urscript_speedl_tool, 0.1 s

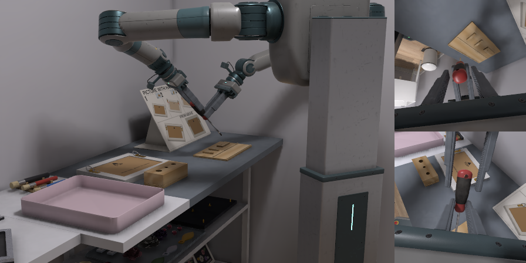R 35 386 2115, -64 71 -29, -41 1 91, 27. L -1 349 2099, 61 75 27, -40 0 91, 56. Base. Camera 580, 0 21 98, 100 0 0

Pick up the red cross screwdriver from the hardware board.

speedl(in_tool([0.000, 0.000, 0.000, 0.00, 0.00, 0.00]), a=5) # right
rq_move(255) # right
speedl(in_tool([-0.003, 0.000, 0.026, 0.00, 0.00, 0.00]), a=5) # left
rq_move(143) # left
set_base([0.000, 0.000, 0.00])
